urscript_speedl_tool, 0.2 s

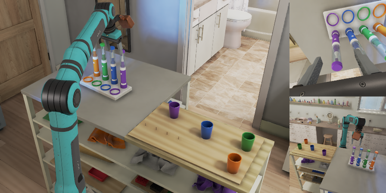R -163 708 1529, 13 97 19, -81 0 58, 72. Base. Camera 1856, -1 55 84, 100 1 0

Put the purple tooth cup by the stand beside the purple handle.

speedl(in_tool([0.025, -0.223, 0.079, 0.04, -0.12, 0.19]), a=5)
rq_move(87)
set_base([0.000, 0.000, 0.00])
